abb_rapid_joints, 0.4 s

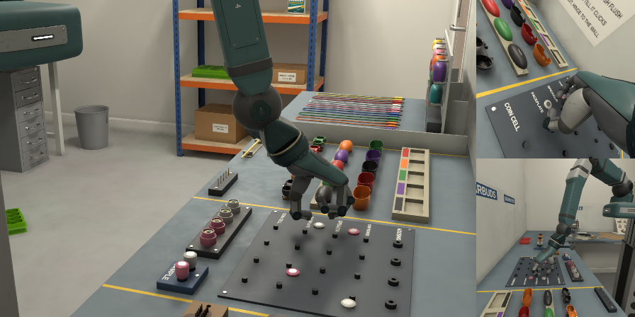R joints -44 69 98 -24 0, 452 402 818, 0 0 -100, 72 70 0, 14, tips 18 26 107, 17 68 108, 6 43 74. Torso joints 792. Camera 861 -394 1227, -56 77 -32, 81 59 1
MoveAbsJ [-44.2,68.8,98.0,-23.9,0.1], vmax, fine, tool0;
g_MoveTo 14.5;
Set_thumb [17.6,26.0,106.6];
Set_index [17.4,67.9,107.8];
Set_middle [6.0,43.0,74.0];
Set_torso [791.8];

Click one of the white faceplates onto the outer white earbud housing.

MoveAbsJ [-44.4,69.4,97.4,-23.8,0.3], vmax, fine, tool0;
g_MoveTo 14.6;
Set_thumb [17.6,25.8,106.6];
Set_middle [6.0,43.1,74.1];
